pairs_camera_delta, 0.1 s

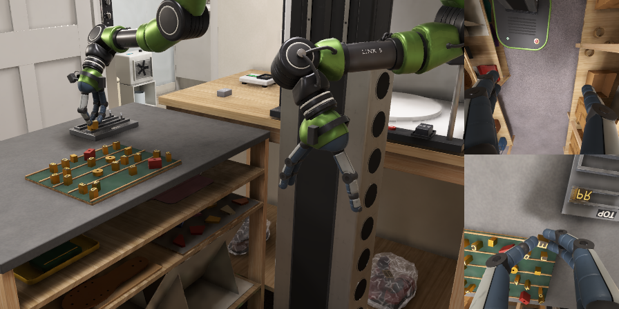R -414 -104 1511, -6 93 35, 37 -31 88, 10, tips 0 -14 145, 12 11 146, -12 15 146. L 160 67 931, -1 93 36, 73 25 -63, 126, tips 0 75 145, 12 -74 147, -12 -74 147. Base. Camera 533, 0 -93 -36

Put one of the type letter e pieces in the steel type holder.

R: position x=-4 y=-17 z=+44 rotation rx=-3.0 ry=+29.4 rz=+14.8 grip=-10 thumb thumb_x=+0 thumb_y=+3 thumb_z=-1 index index_x=+0 index_y=+1 index_z=+0 middle middle_x=+0 middle_y=-5 middle_z=-2 | L: position x=+0 y=+0 z=+0 | base forward=+0 left=+0 turn_left=+0.0
